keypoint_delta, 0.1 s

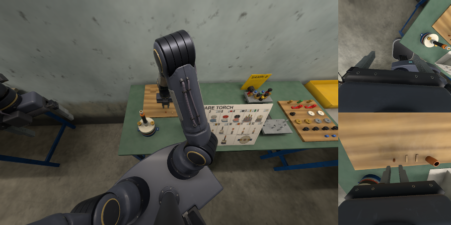R -22 662 448, 1 100 -1, 100 -1 4, 22. L -408 355 164, 0 100 0, 85 0 52, 110. Base. Head -32 59. Camera 765, 0 86 51, 100 0 0

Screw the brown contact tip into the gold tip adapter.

R500531498499500502499500502 L500500500 B500500500 E500500
